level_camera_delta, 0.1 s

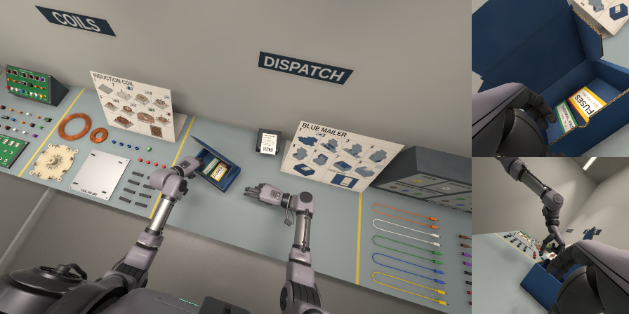R 81 842 134, -55 81 20, -76 -59 29, 72, tips 15 3 125, 24 90 126, 5 90 125, -11 40 66, -27 38 60. L -185 840 255, 7 99 8, -59 11 -80, 42, tips 15 -18 124, 23 -75 125, 5 -76 125, -11 -40 66, -27 -37 60. Base. Camera 1788, 0 93 36, 100 0 0

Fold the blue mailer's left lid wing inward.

R500500500500500500499t500500499i500500500m500500500r500500500l500500500 L500519500500500501501t500501500i500500500m500500500r500500500l500500500 B500500500
